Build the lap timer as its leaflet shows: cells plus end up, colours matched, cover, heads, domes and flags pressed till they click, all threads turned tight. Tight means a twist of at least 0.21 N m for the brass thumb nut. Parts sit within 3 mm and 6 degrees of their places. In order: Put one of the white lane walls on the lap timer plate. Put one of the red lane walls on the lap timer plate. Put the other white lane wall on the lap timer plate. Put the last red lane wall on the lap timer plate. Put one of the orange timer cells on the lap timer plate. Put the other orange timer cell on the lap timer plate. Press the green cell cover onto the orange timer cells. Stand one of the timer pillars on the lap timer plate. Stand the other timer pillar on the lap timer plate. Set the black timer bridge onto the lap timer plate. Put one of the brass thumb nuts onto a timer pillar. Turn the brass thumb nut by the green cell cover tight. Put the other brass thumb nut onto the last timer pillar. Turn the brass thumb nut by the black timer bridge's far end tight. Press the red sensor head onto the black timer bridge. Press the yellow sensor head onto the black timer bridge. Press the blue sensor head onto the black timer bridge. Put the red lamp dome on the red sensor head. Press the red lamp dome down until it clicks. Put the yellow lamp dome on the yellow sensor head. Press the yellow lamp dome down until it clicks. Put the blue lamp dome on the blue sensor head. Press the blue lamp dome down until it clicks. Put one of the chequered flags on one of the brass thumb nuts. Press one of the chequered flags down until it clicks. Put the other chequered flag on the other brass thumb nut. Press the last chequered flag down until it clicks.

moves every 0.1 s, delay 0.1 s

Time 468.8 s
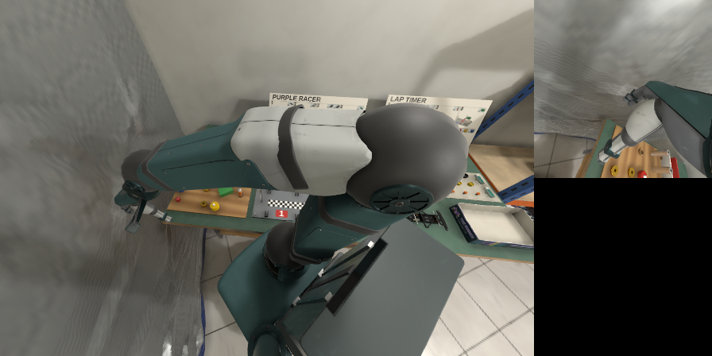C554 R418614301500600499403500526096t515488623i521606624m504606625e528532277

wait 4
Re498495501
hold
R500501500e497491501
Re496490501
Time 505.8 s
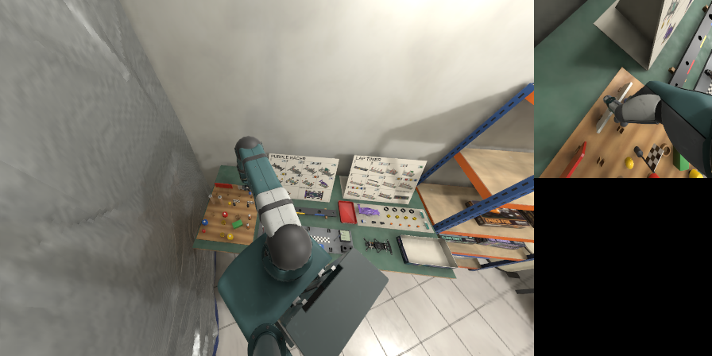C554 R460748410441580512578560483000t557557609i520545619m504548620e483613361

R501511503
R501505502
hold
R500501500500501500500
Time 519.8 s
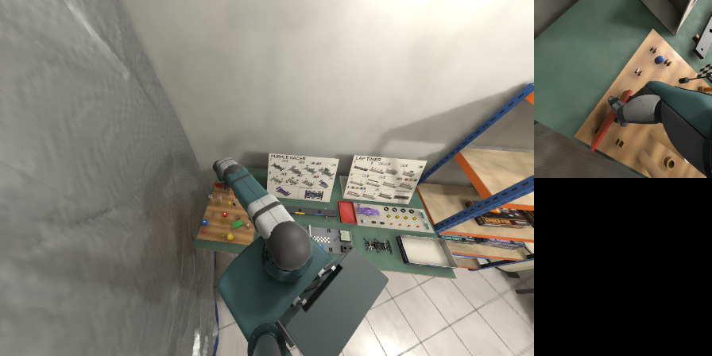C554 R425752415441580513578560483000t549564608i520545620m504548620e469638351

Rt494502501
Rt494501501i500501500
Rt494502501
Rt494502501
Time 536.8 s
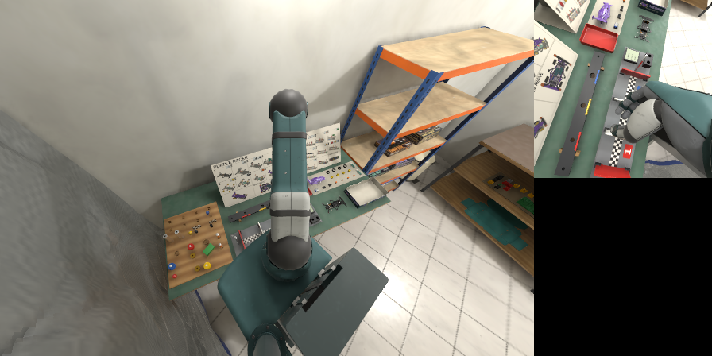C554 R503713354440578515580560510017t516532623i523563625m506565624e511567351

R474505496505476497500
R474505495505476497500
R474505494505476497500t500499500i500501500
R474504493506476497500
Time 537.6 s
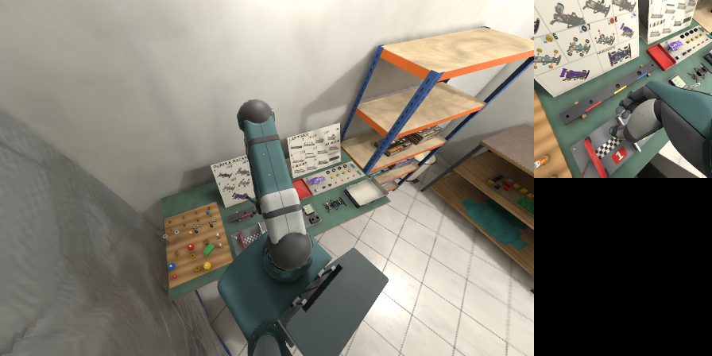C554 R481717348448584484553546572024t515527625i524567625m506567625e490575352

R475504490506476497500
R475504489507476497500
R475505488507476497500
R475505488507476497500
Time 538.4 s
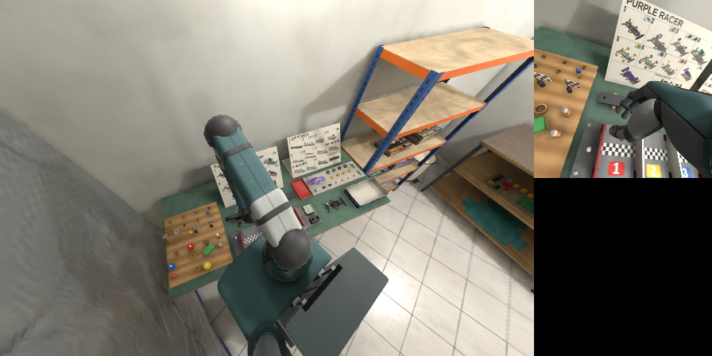C554 R462722338474593474491525596024t515527625i524567625m506567625e467582344

R477505484508476497500
R477504484508477498500
R477505483509477498500
R477505483509477498500
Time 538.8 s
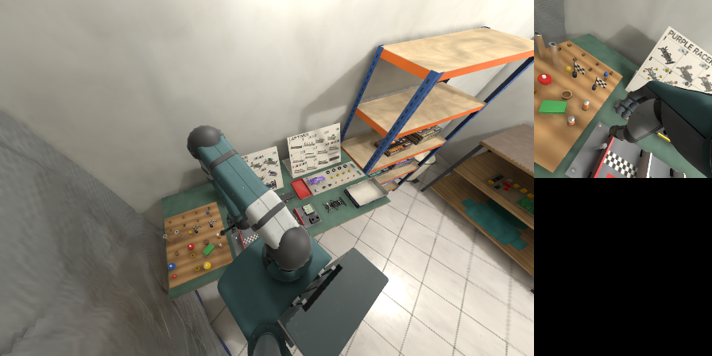C554 R453724332487597479458514589024t515527625i524567625m506567625e457585338

R477505483509477499500
R477505483510477499500
R477508483510477499500
R478512483510478499500
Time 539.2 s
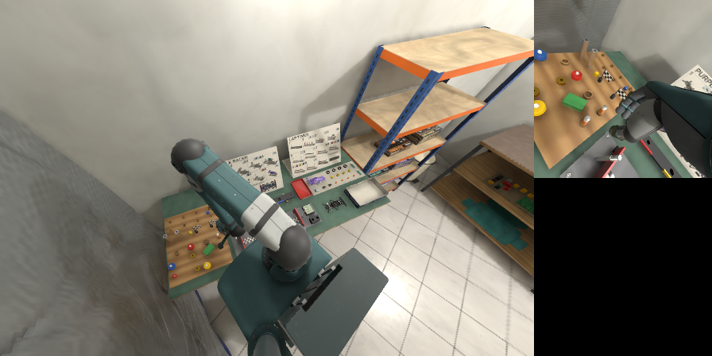C554 R443726325496599490429504570024t515527625i524567625m506567625e447589329

R481524484509481499500
R484534487507485500500
R491530492504492500500
R497521497501497500500
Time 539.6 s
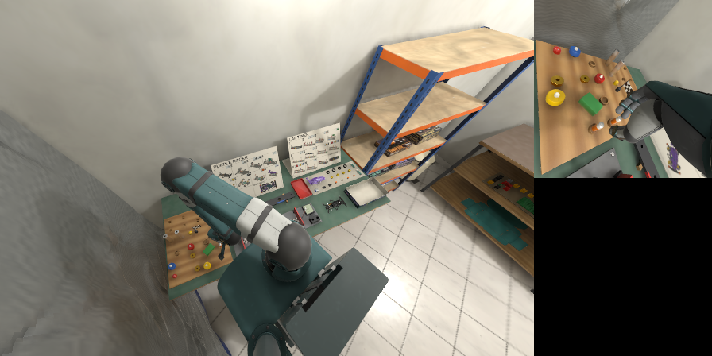C554 R435736320498600503412497547024t515527625i524567625m506567625e439601322

R500510499
R500503499
hold
hold
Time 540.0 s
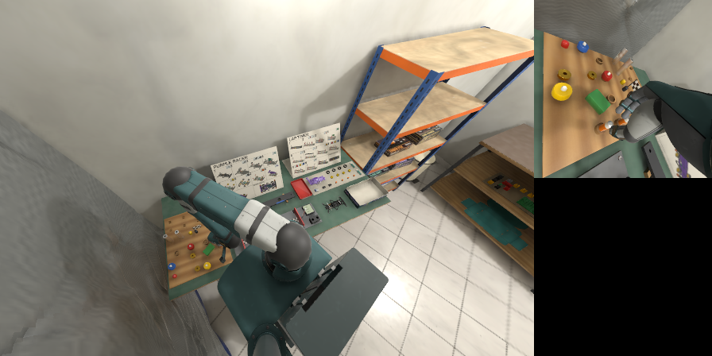C554 R434742319498600504410497544024t515527625i524567625m506567625e438607321

hold
R500504500
R500509500
R500514500
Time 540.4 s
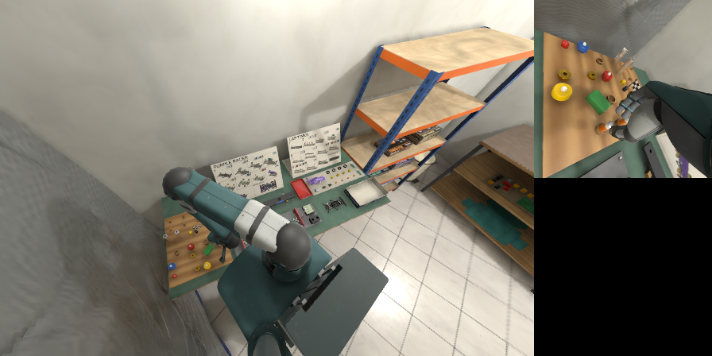C554 R434743319498600504410497544024t515527625i524567625m506567625e438607321

R500517500
R500515500
R500510500
hold
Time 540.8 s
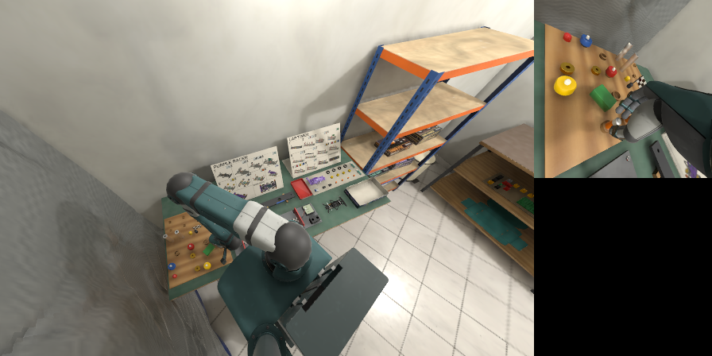C554 R434749319498600504410497544024t515527625i524567625m506567625e437614321

R500501500
hold
hold
Rt500506500i500496500m500495500
hold
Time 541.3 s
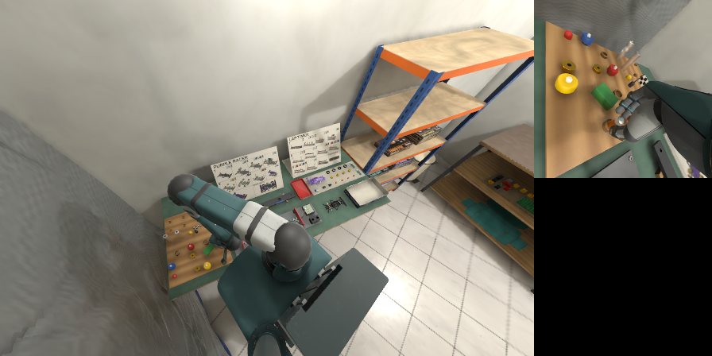C554 R434751319498600504410497544024t515527625i524567625m506567625e437615321

Rt500505500i500496500m500495500
Rt500505500i500495500m500495500
Rt500505500m500495500
Rt500505500i500495500m500495500
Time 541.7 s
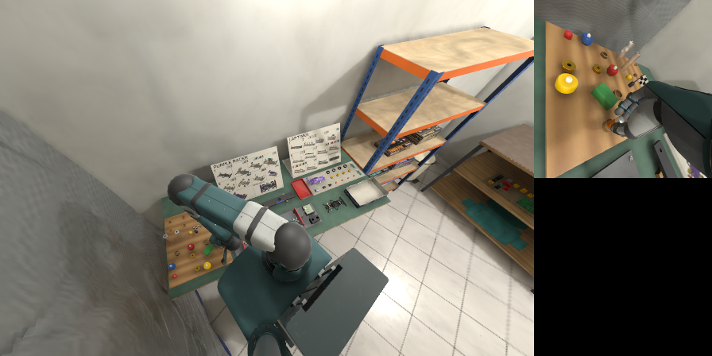C554 R434750319498600504410497544012t515534625i524562625m506560625e437615321

Rt500500499i500495500m500500499
Ri500495500m500500499
Rt500506498i500499499m500497499
Rt501512498i499498499m500495499
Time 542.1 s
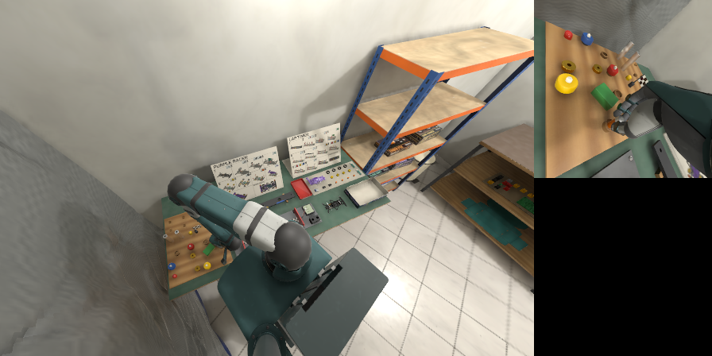C554 R434750319498600504410497544008t515534624i524557626m506559625e437615321

R500499500t501513497m500494498
R500493500t501511497i499496499
R500485500t501509497i499495498
R500475500
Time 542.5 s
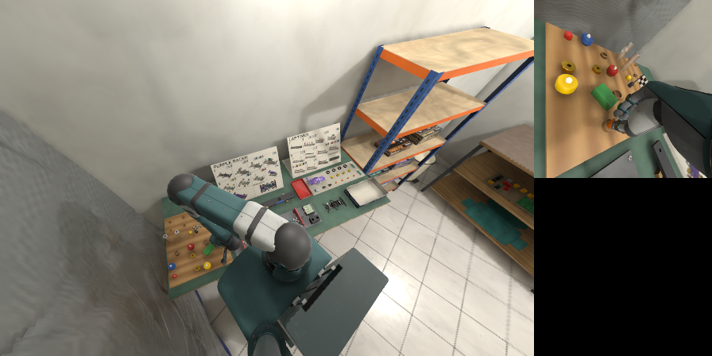C554 R434749319498600504410497544006t516537625i524558626m507558626e437614321

R501466501
R506456505500502500500
R514452511500506500500t501511496m499493497
R528466523500512500500t501512496i499495498
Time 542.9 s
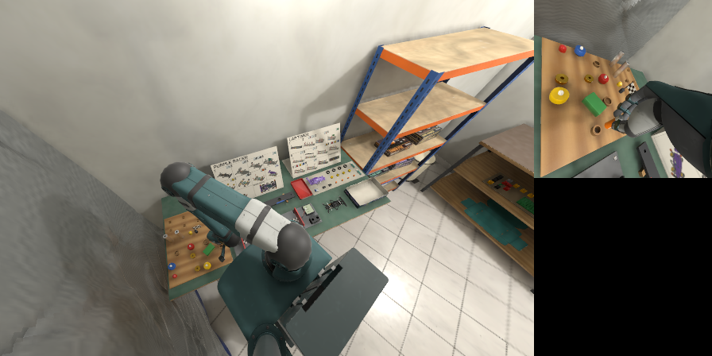C554 R435734320498600504411497545005t516537624i524557625m507558626e439599321

R540484533500517500500t501513496i499494498m499492497
R545494536500519500500
R546497535499520499500
R547499530497519497500
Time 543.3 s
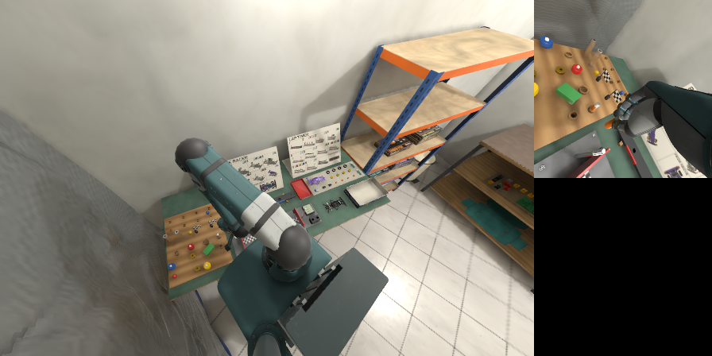C554 R450724332499600504423496564004t516538624i524557625m506557625e452590335

R547499526495518495500
R545499522492517494500
R543499518489517493500
R544499514488517493500
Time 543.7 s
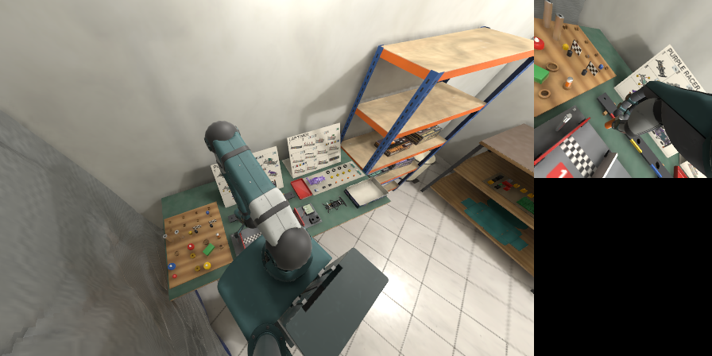C554 R471724343506600493447509584004t516538624i524557625m506557626e474584350

R547499511489517494500
R550499510490519496500
R552498510493520497500
R554498509496520498500
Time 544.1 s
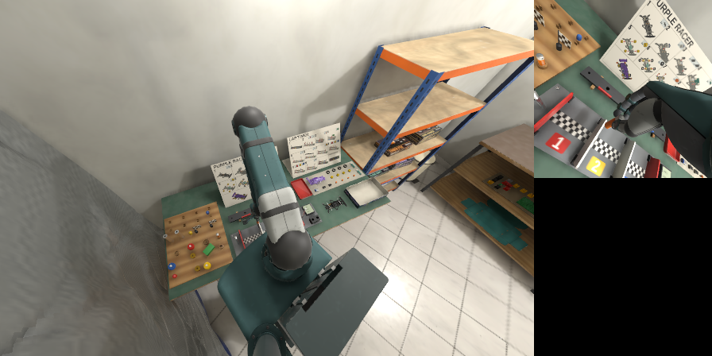C554 R488723346509597477469524592004t516538624i524557625m506557626e489580354

R556499508497521499500
R556499508499522499500
R557498508500522500500
R558498507502521499500
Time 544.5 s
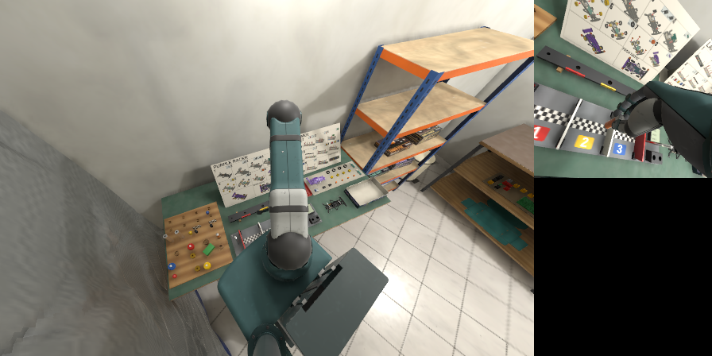C554 R510722349501596471499529596004t516538624i524557625m506557626e514578357

R559498506504520498500
R558498506507519497500
R557498505510518496500
R554499504513516494500
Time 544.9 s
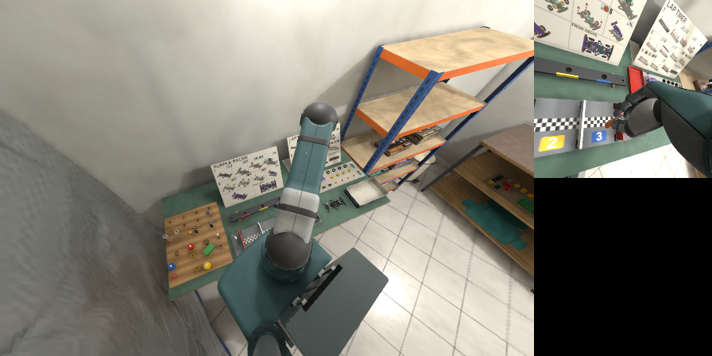C554 R533721353495597477529523593004t516538624i524557625m506557626e537577352

R552501503514515492500t500512496m500492496
R552509503512514492500
R551520504509512493500
R540534503505509496500
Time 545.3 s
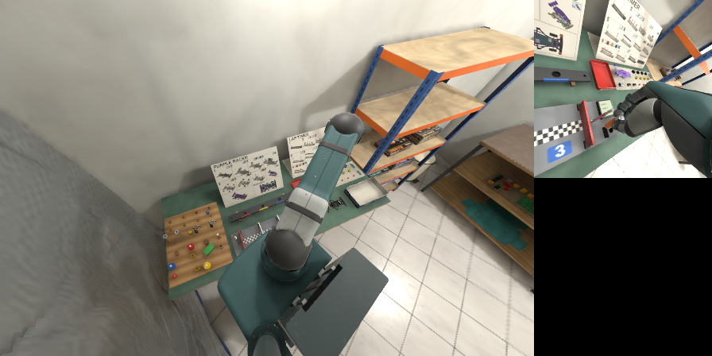C554 R556722356501600496551503586004t516538624i524557625m506557625e554583347

R525542502502506498500
R512535500
R504523499
R501511499
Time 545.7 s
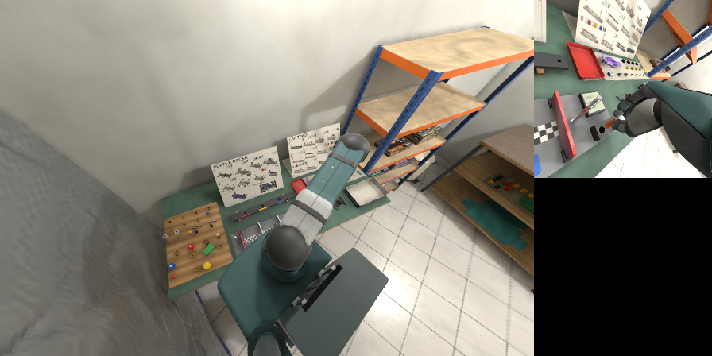C554 R567737357504600501559497581004t516538624i524557625m506557625e563599346

hold
hold
hold
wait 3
R500505498501501500500
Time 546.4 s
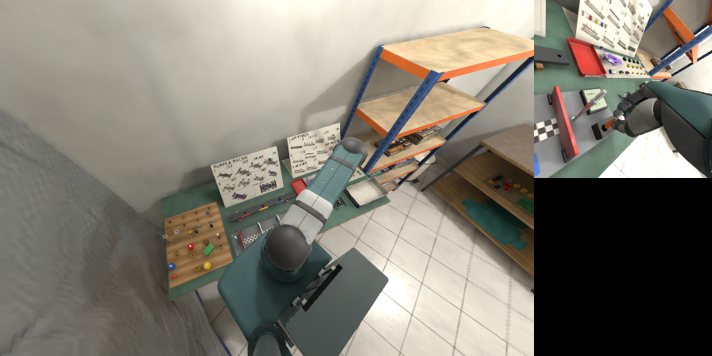C554 R568740357504600501559497581004t516538624i524557625m506557625e564602347

R500509497
R501510498501501500500t499511496i498493497m500492496
R501508500
R500504500
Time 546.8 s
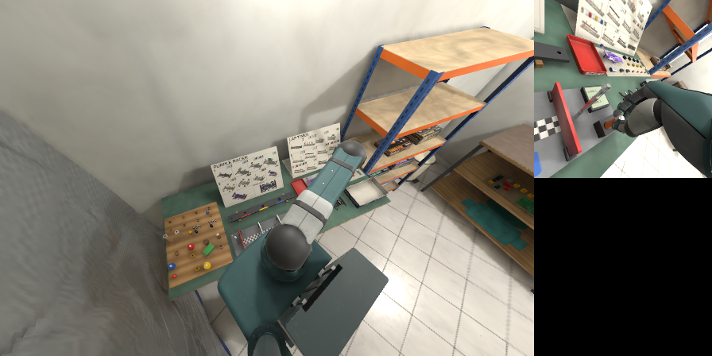C554 R568743356504600502560496580004t516537624i524557625m506556625e565606347

R500501500
hold
hold
R500506500t500513496i499495499
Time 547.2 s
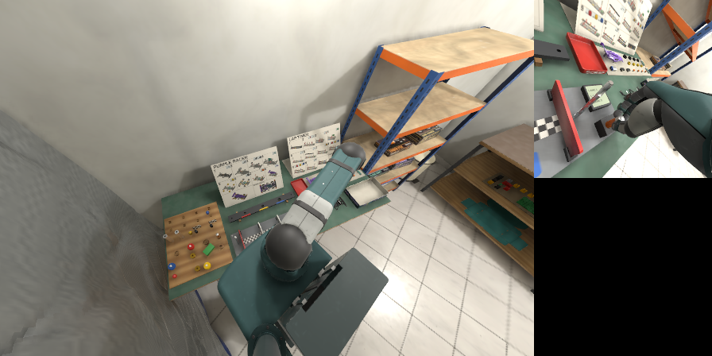C554 R568745356504600502560496580005t515536625i524556625m506556625e565608347

R500512500
R500514500
R500512500
R499507500t500509497i499496498m500495497
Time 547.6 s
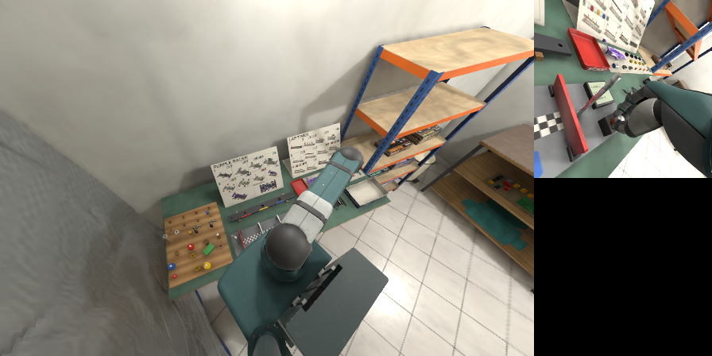C554 R568749356504600502560496580005t515537625i524557625m506556625e565612347

hold
R500500500
hold
hold
Rt500507498i499497499m500496498
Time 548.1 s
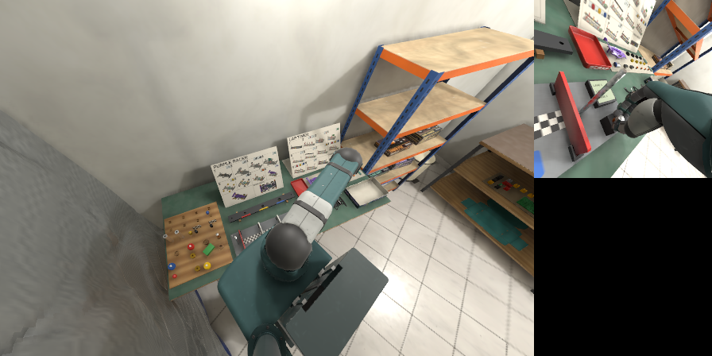C554 R568751356504600502560496580005t515536625i524557625m507557625e565614347

Rt500502500i500499500m500499500
Rt500499500i500501500m500501500
Rt500497500i500503500m500503500
Rt500495500i500505500m500505500
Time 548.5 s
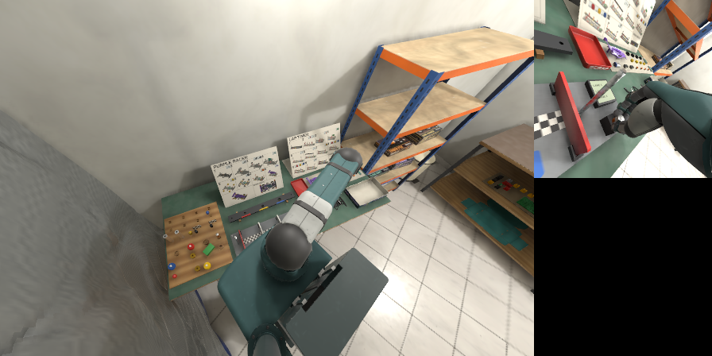C554 R568751356504600502560496580008t515535625i524558625m507558625e565614347

Rt500492499i500508500m500508500
Rt500495499i500505500m500506500
Rt500497500m500503500
hold
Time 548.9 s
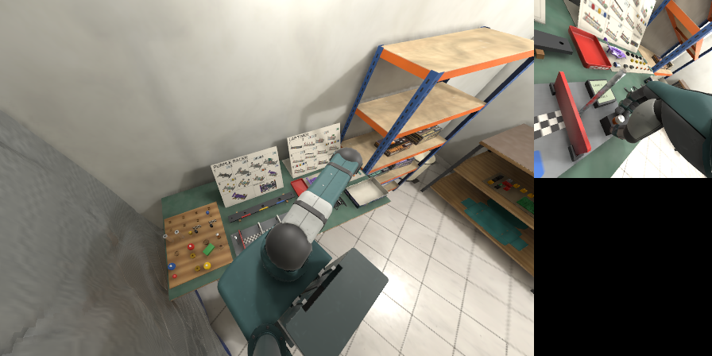C554 R568751356504600502560496580022t515528624i524565625m507566625e565614347

R500494500
R500485500
R500473500t500501500
R500463500
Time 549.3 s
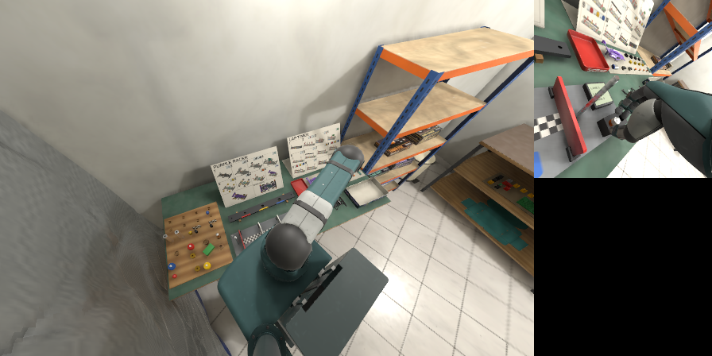C554 R568744356504600502560496580022t515528625i524565625m507566625e565607347

R500452500
R500445500
R500447500
R500454499500500500500
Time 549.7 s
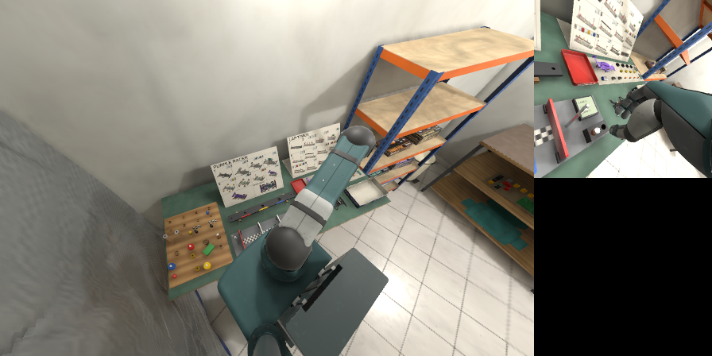C554 R568724356505600502560495580022t515528625i524565625m507566625e563590344

R500467500
R500480500
R500491501
hold
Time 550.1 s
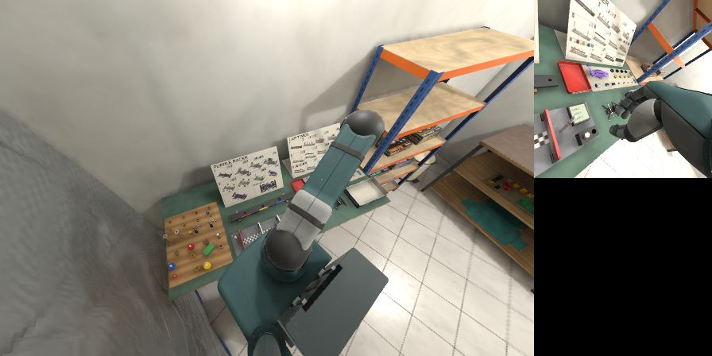C554 R568712356505600502560495580022t515528625i524565625m507566625e558573338

R500500500
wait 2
B498500507
B495500519
B492500533
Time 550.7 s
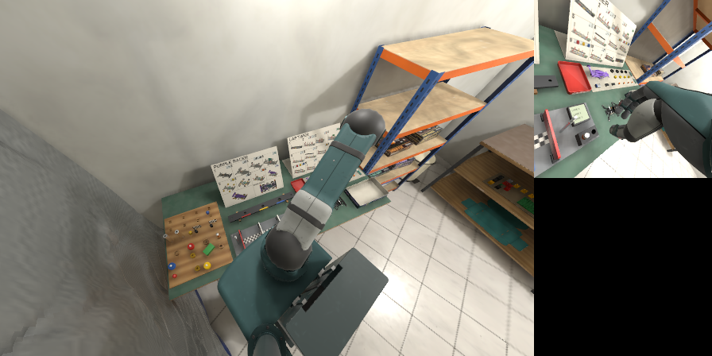C554 R568712356505600502560495580022t515528625i524565625m507566625e557572338

B489500544
B486499554
R499500500 B484499563
B482499569
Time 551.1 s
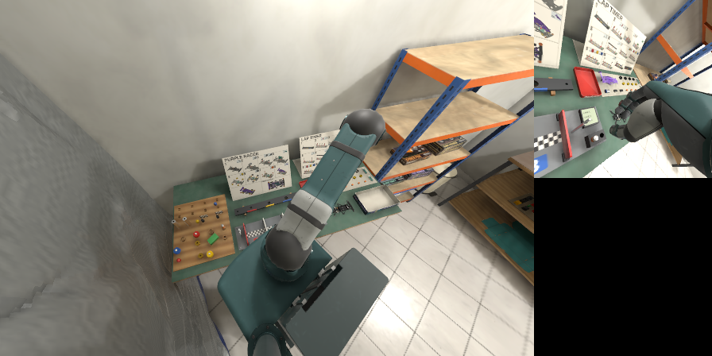C554 R568711356505600502560495580022t515528625i524565625m507566625e558572338

B481499572
B481499574
B482499573
R500500501 B483499569
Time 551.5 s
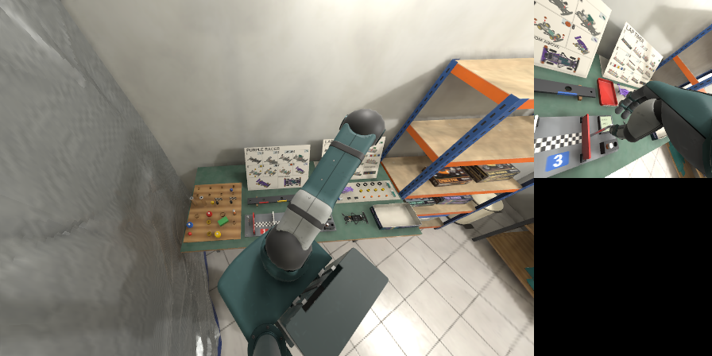C554 R568711356504600502560495580022t515528625i524565625m507566625e558573338

B484499562
B486499554
B489499543
R500500500 B492499530
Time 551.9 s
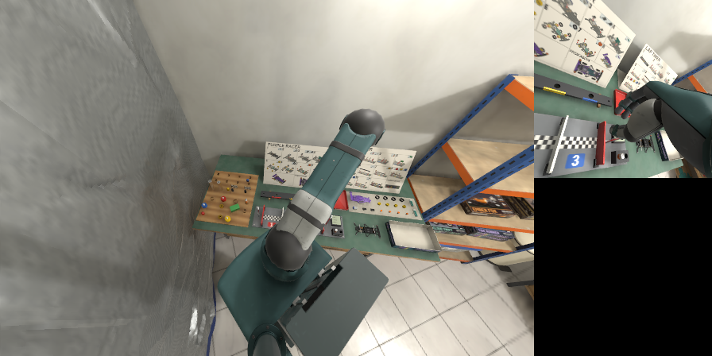C554 R568711357504600502560495580022t515528625i524565625m507566625e558572338

B496500517
R501500500
hold
hold
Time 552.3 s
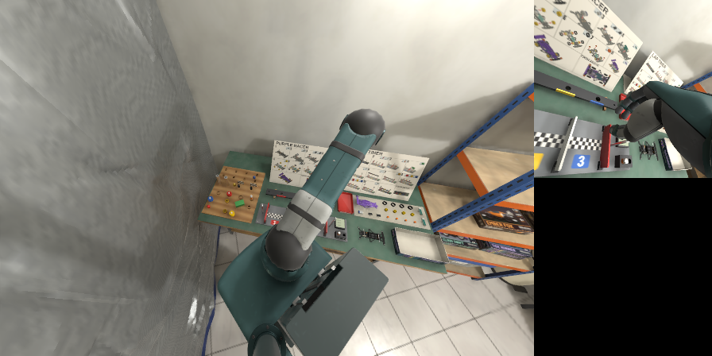C554 R568711356505600502560495580022t515528625i524565625m507566625e558572338

hold
R494501502500498500500t500498500i499502500m500501500
R485504506500495500500
R471507512500491500500i500501500
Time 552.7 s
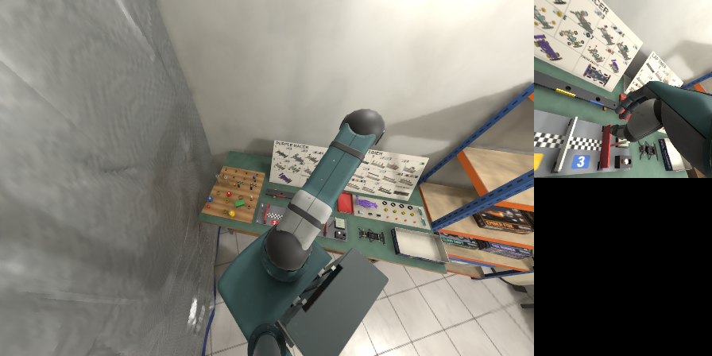C554 R567712357505600502559495581022t515528625i524566625m507566625e557573339

R459510517500487500500
R451512521500484500500
R445513523500482500500
R443513523500481501500
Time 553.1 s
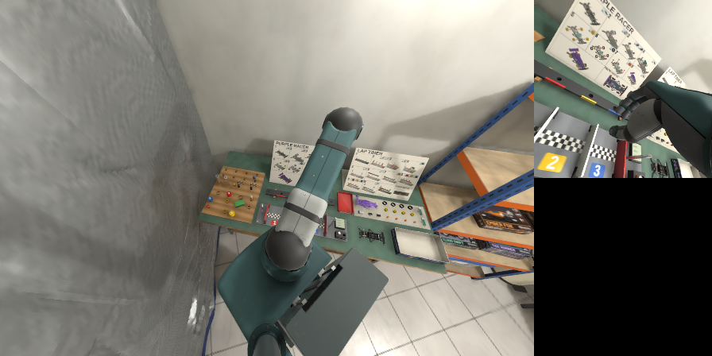C554 R551716363504600503543496590025t515527625i524567625m507567625e547578348

R442513523500481501500
R442513523500482501500
R442513524500482501500
R441513524500483501500
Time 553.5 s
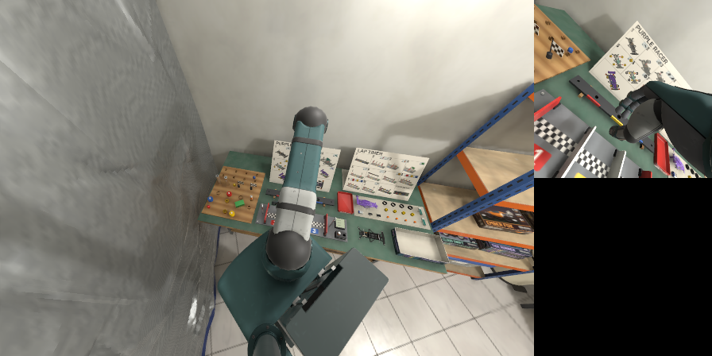C554 R527722373503600503516496599025t515527625i524567625m507567625e528583358

R440513523500483501500
R440513523500484501500
R441513523500485501500
R441513523500486501500
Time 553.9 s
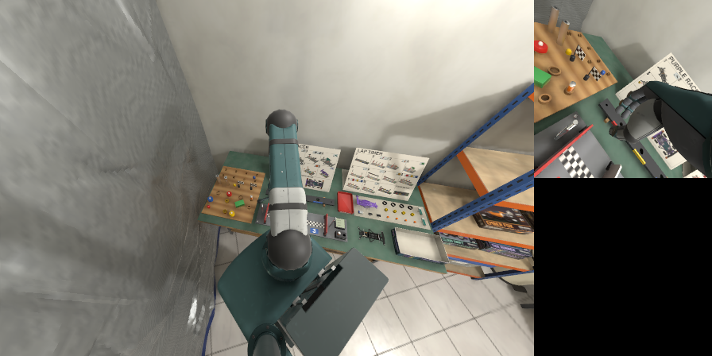C554 R503728383502600503491497600025t515527625i524567625m507567625e508588361

R443514522501487501500
R450519519501489500500
R460523515500492500500
R475521509500496501500
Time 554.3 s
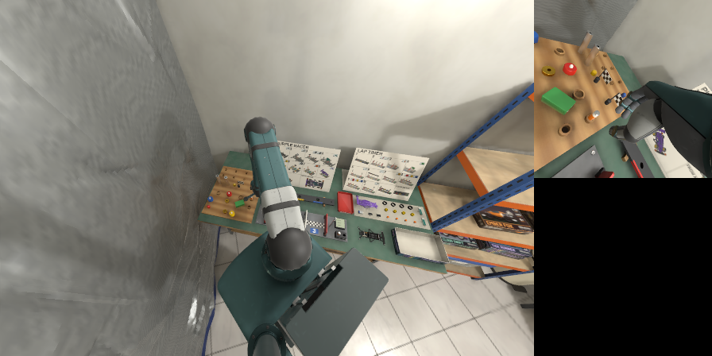C554 R480735393502600504472497596025t515527625i524567625m507567625e492595361

R490517503
R497509500
hold
hold
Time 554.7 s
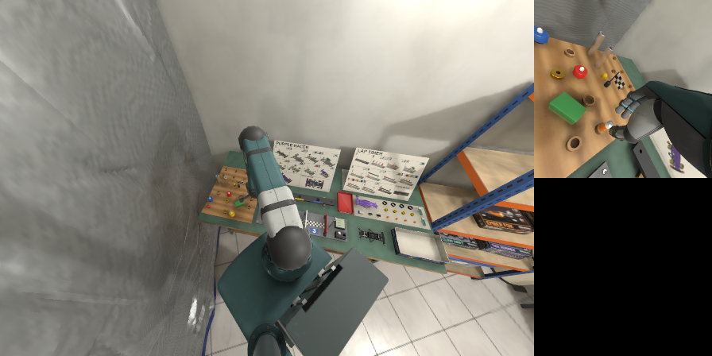C554 R473742395501600504468497595025t515527625i524567625m507567625e488602361

hold
hold
R500504501
R500509501
R500515501
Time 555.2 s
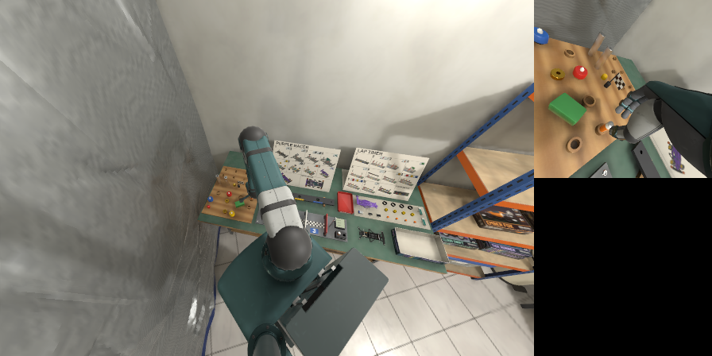C554 R473743395501600504468496595025t515527625i524567625m507567625e487604361

R500517501
R500515500
R500510500
hold
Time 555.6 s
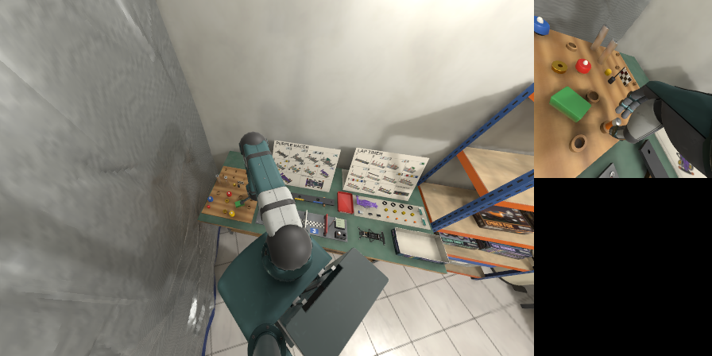C554 R473749395501600504468497595025t515527625i524567625m507567625e487610362

R500501500
hold
hold
Rt500506500i500496500m500495500
hold
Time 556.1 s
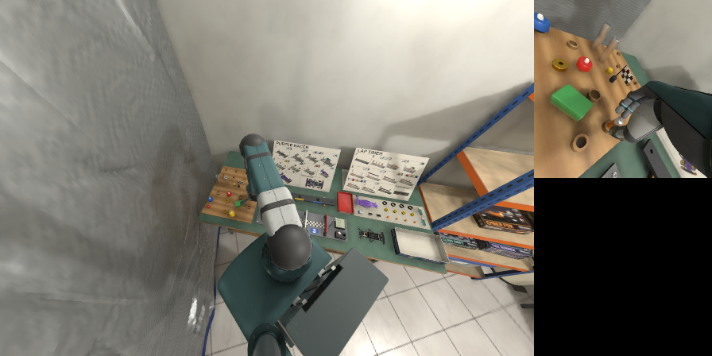C554 R473751396501600504468496595025t515527625i524566625m507567625e487611362

Rt500506500i500496500m500495500
Rt500505500i500496500m500495500
Rt500505500i500496500m500495500
Rt500505500i500495500m500495500
